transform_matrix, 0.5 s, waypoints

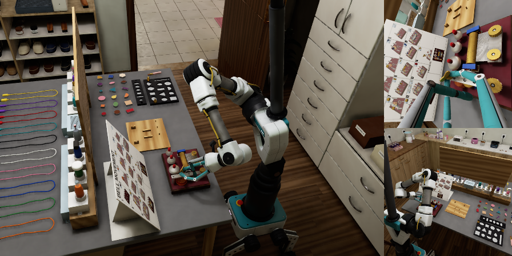R 484 52 101, 68 -39 -62, -53 31 -79, 37, tips 0 53 154, 11 4 198, -10 3 199. Base. Camera 758 982 1228, -23 -71 -67, -96 26 6
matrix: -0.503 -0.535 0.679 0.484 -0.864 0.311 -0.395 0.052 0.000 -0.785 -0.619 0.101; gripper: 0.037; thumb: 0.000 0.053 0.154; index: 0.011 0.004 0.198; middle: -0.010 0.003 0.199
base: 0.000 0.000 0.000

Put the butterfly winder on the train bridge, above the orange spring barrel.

matrix: -0.503 -0.535 0.679 0.483 -0.864 0.311 -0.396 0.053 0.001 -0.786 -0.618 0.093; gripper: 0.023; index: 0.002 0.002 0.196; middle: -0.002 0.002 0.196
